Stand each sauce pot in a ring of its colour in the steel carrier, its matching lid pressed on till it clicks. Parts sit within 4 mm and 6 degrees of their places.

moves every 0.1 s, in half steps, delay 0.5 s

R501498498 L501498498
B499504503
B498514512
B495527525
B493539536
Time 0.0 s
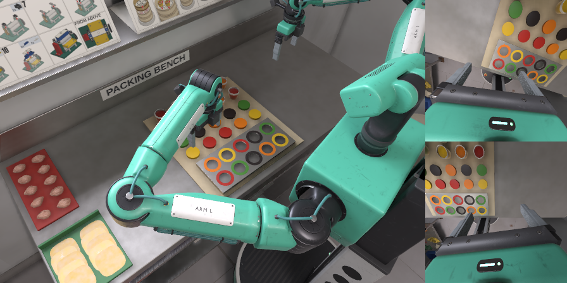C553 R571688500500600500565500576110e664620494 L499708415501600499566500575110e459666332

B491549545
B489557552
B487561556
R506498499 B487561556
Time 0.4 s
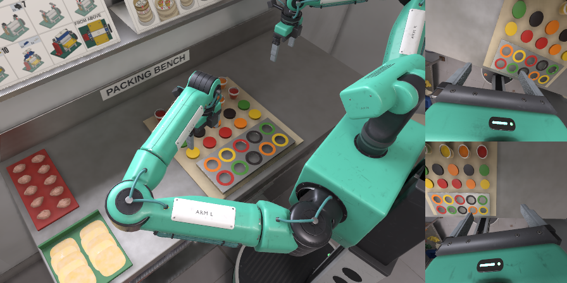C553 R566689498499600500564501577110e661620493 L496708410500600498564501577110e458666328

B488558553
L504498500 B490552548
B492543540
B494532530
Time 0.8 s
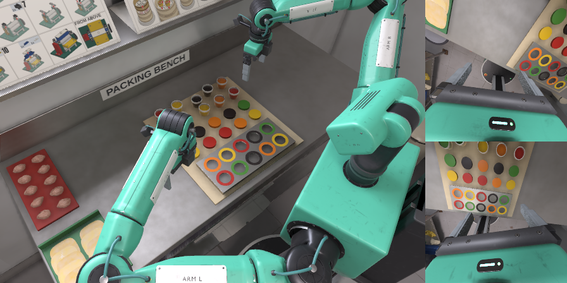C553 R536688468500600500552500585110e633620480 L479708372501600499553500585110e453666290

B496519518
hold
hold
hold
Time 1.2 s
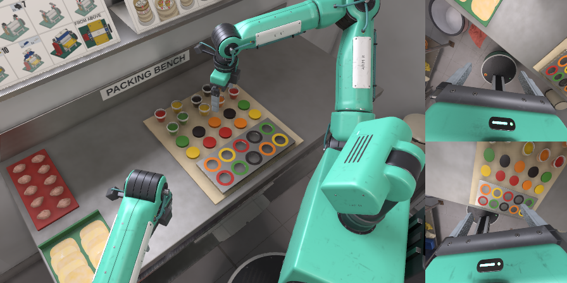C553 R509688434500600501539499592110e603620460 L467708330501600500539500592110e455666245

hold
hold
hold
hold
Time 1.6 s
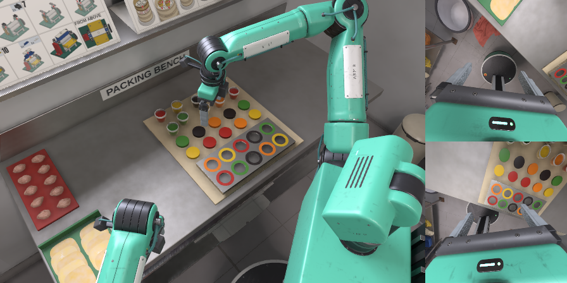C553 R503688423500600501534499594110e592620451 L466708318501600500535500594110e457666228

hold
hold
hold
R501514498
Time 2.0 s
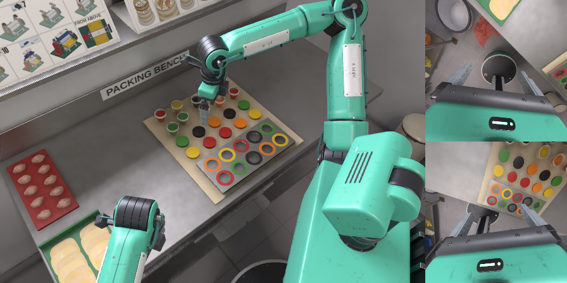C553 R503688424500600500534500594110e592620451 L465708318501600499535500594110e457666228

R497532501500502500480
R493546507500514500500
R489552514500526500460
R484554518500530500500
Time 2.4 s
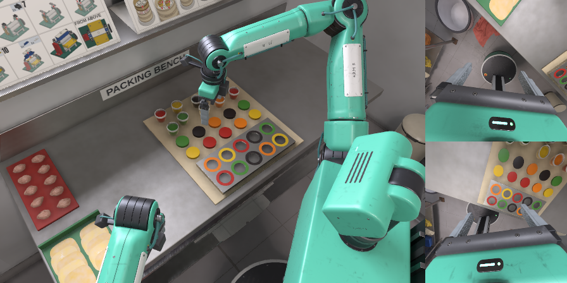C553 R503688424500600500534500594110e592620451 L466708319501600499535500594110e457666228

R477552521502532501500
R474550526502532501500
R472548530500532500500
R471546531500532500500
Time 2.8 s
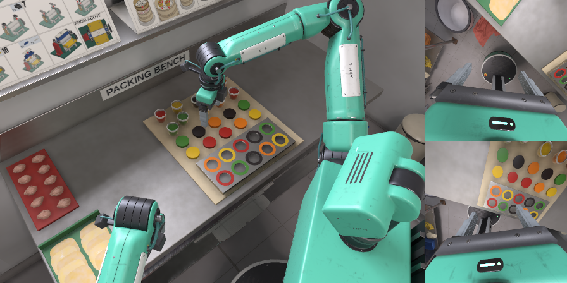C553 R501696426500600500541500591079e590621452 L466708319501600499535500594110e457666228

R470544533500532500500e460526510
R469544535501532503500e465538518
R469542535501532503500e462532511
R468540536502532501500
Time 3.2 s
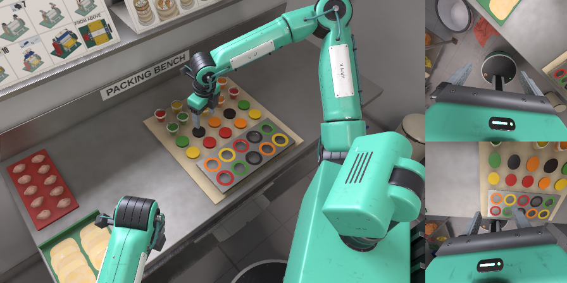C553 R496708431500600501561499579070e584622452 L466708319501600499535500594110e457666228

R467540534500532500500
R467540534500532500500
R469542535502532501500
R469542535502532501500
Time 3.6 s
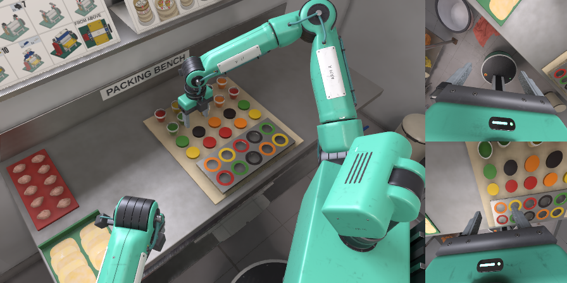C553 R489718439500600500578500562070e576627454 L466708319501600499535500594110e457666228

R468540536500532500500
R466540535500532500500
R467542534502530501500
R467542534502530501500
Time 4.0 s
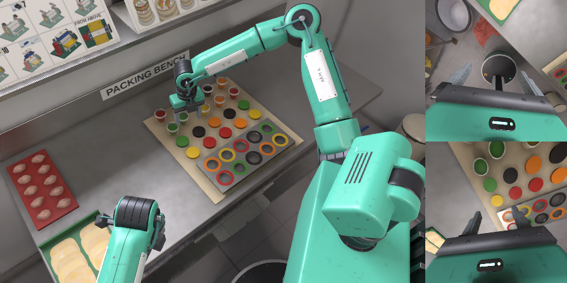C553 R482727446501600500591499542070e568631454 L466708319501600499535500594110e457666228

R469540535502532501500
R470540533501532503500
R474538531500530500500
R479534522500518500500
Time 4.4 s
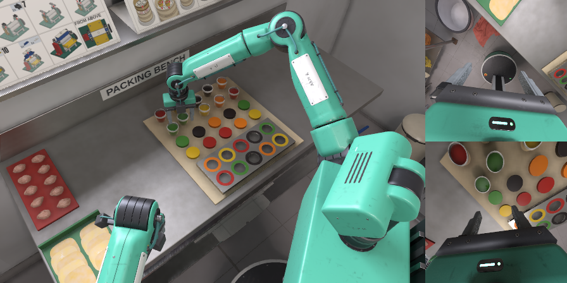C553 R474737454501600500598499519070e559636454 L466708319501600499535500594110e457666228

R485528516
R493524507
R499518502
hold
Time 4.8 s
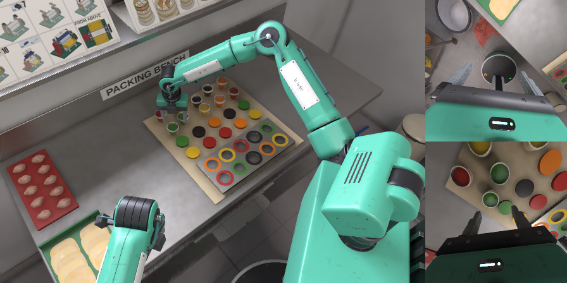C553 R467746462501600500600499495070e550643453 L466708319501600499535500594110e457666228

R503500499
hold
hold
R501498498
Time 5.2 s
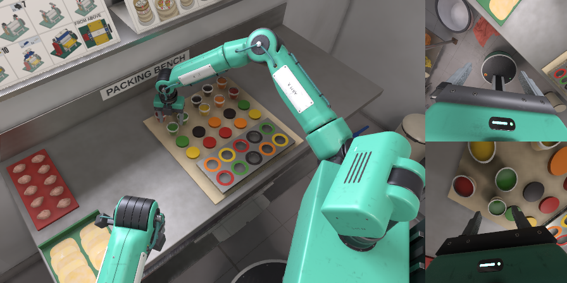C553 R464753465501600500599499490070e545649452 L466708319501600499535500594110e457666228

hold
R502496497
R503496495
R502496497
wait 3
R503520495
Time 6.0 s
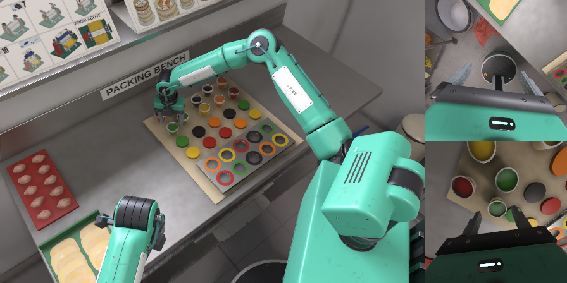C553 R464754465501600500600499490070e544650452 L466708319501600499535500594110e457666228

R506538494
R506534494e483516494
R504516498e486504491
R502504497
hold
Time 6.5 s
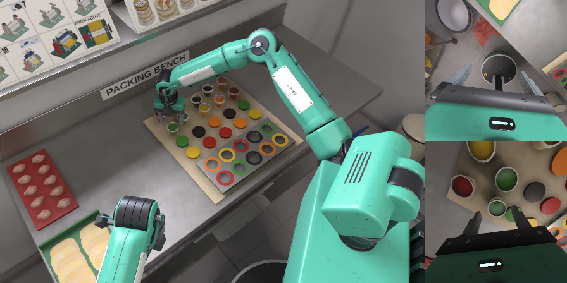C553 R464753465501600500600499490070e544649452 L466708319501600499535500594110e457666228

hold
hold
R503496499500502500471
hold
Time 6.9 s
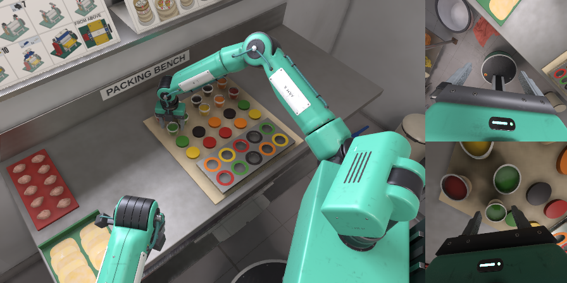C553 R465760464501600500600499490070e542651452 L465708319501600499535500594110e457666228

hold
hold
R501498498
hold
R501488498
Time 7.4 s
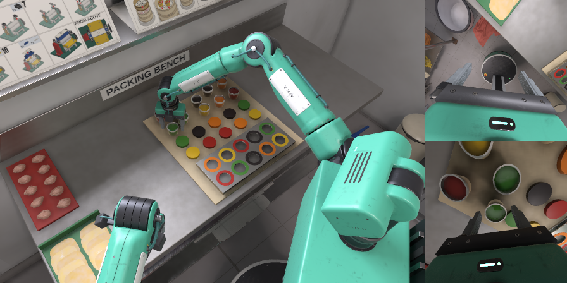C553 R465760464501600500599499490069e542651451 L466708319501600499535500594110e457666228

R504466498e518496509
R516446489e534482514
R537438476
R558448461
R575472448500498500500
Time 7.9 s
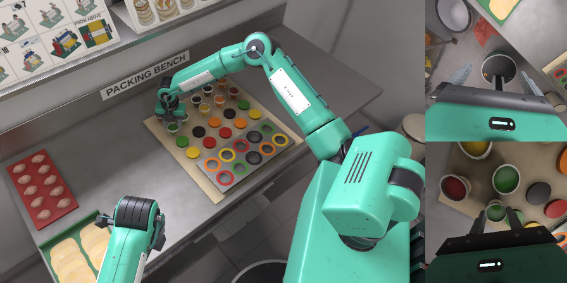C553 R465760464501600500599499489048e542651451 L466708319501600499535500594110e457666228

R587492441
R590500441e565484520
R590500441e566494523
R590498441
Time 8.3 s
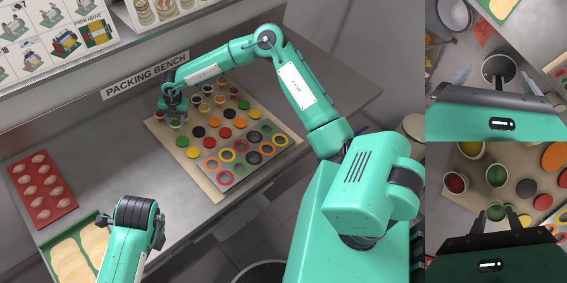C553 R470749461500600500599500489048e549646454 L466708319501600499535500594110e457666228

R589498438
R590498436500500500500
R589498438
R590498441
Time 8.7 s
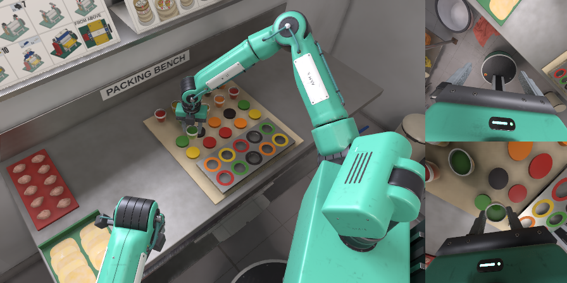C553 R488748449500600500600500490048e563637456 L466708319501600499535500594110e457666228

R588500442
R585498445
R574502450
R559510459
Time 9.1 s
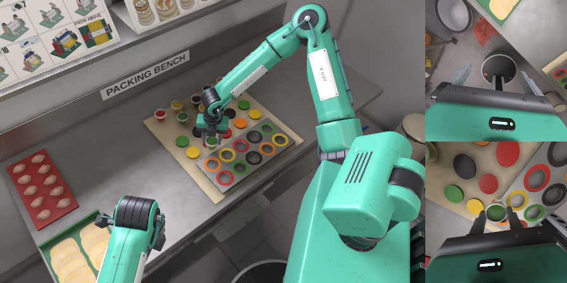C553 R507747436499600500599501490048e575633458 L466708319501600499535500594110e457666228

R538516474
R519520488
R505516496
hold
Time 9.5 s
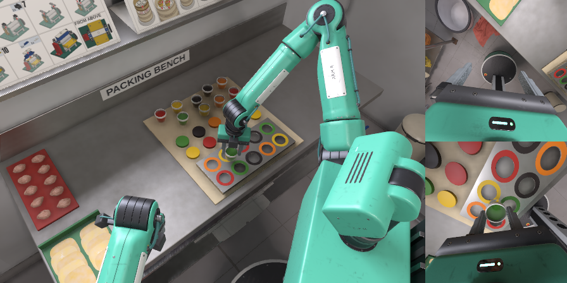C553 R525747425499600500599501490048e585629457 L466708319501600499535500594110e457666228

hold
hold
hold
R502502497
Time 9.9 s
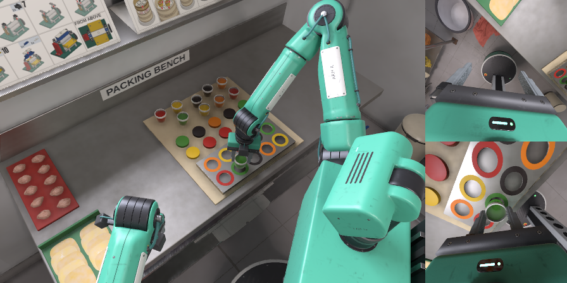C553 R532752420500600500599500490048e586629457 L466708319501600499535500594110e457666228

R502508494
R503514495
R502518497
R502520497
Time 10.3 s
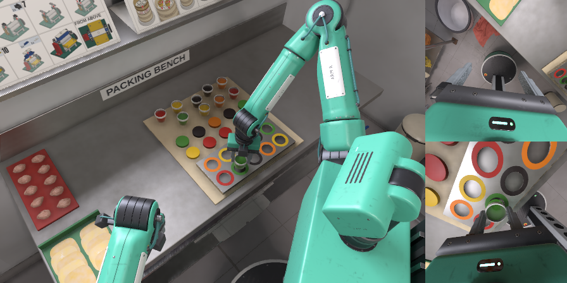C553 R532752420500600500599500490048e585629457 L466708319501600499535500594110e457666228

R501520498500502500514
R503512499
hold
hold
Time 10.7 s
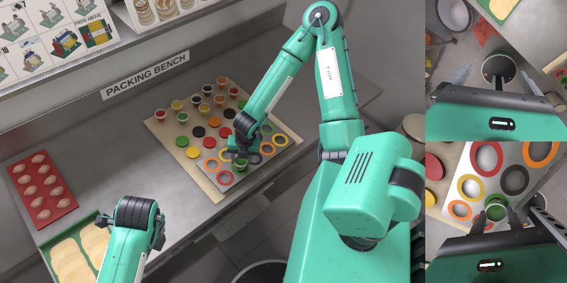C553 R532754419500600500599500490048e583630458 L466708319501600499535500594110e457666228

hold
hold
R501472498e513480491
R500444500502500501508e536466485
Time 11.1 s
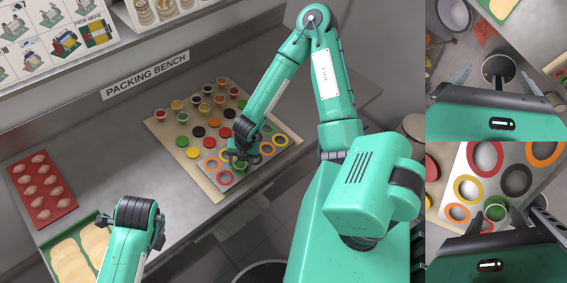C553 R532758419500600500599500489062e580633458 L466708319501600499535500594110e457666228

R499428509e558466487
R497428519500498500500e565476491
R496446526e550488496
R496470526e529498499
R498488515e511502502
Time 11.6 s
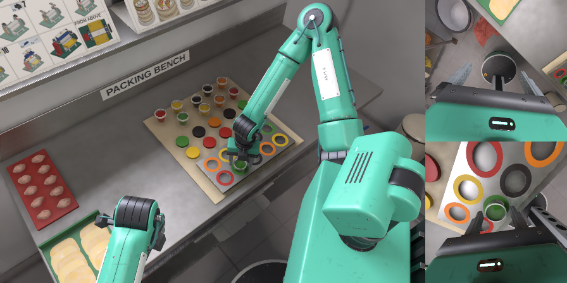C553 R532756419500600500599500489062e581631458 L465708319501600499535500594110e457666228

R500496504500500500500e499500502
Re496500500
hold
hold
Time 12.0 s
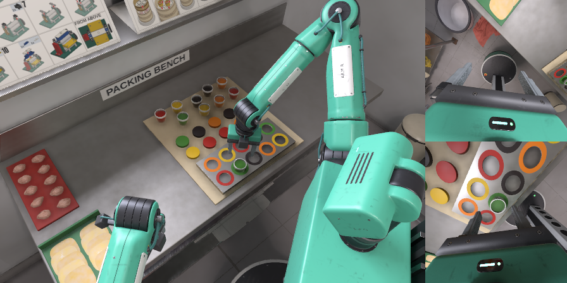C553 R531742423499600500599501490070e594626456 L466708319501600499535500594110e457666228

R502498501
R499496509502502501500
R495492518502504504500
R495488530504504505500
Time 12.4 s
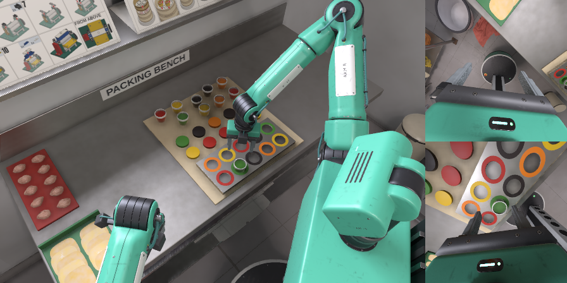C553 R531741426500600500599500490070e597626456 L466708319501600499535500594110e457666228

R494486539504504505500
R494482551506506506500e535514508
R495480561507508507500e540520508
R497478569507510507500e542522508
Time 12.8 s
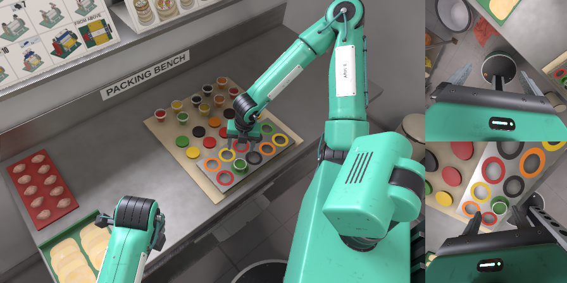C553 R531740426499600500599501489070e597626456 L466708319501600499535500594110e457666228

R498476574507510507500e545524507
R501476581507510507500e549530509
R506478584507510507500e550538510
R511480587506510506500e550544510
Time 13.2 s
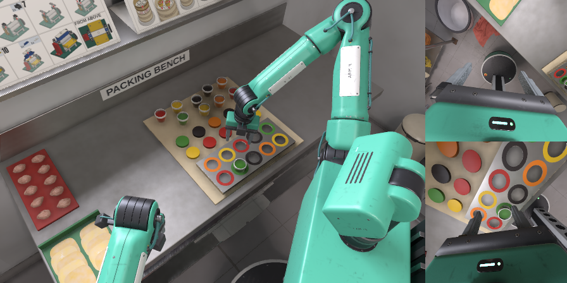C553 R529738435496600503599505486070e604628456 L466708319501600499535500594110e457666228

R514484590505510508500e550552510
R517490586503510507500e545556512
R519496583502510504500e538564515
R521502579502510501500e530572516
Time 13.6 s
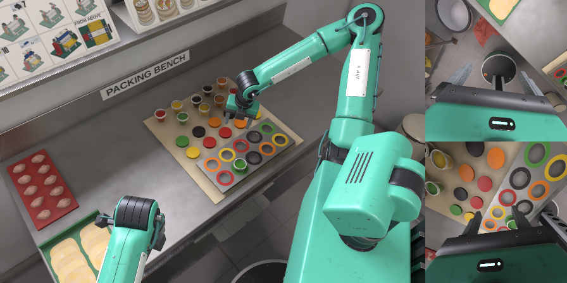C553 R528733452491599509597511479070e615633458 L466708319501600499535500594110e457666228

R520508574501508503500e524574515
R515514566499504502500e516576515
R510520559497502501500e505582518
R505524553497500498500e495582518
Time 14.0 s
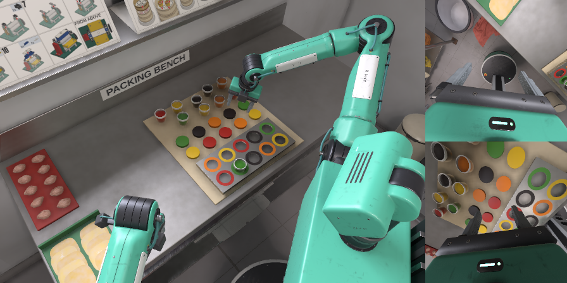C553 R531730471486598512594517472070e627644460 L466708319501600499535500594110e457666228

R497526546495498497500e485582519
R491528537495496497500e477576518
R484526530495494497500e467568519
R480526525494494494500
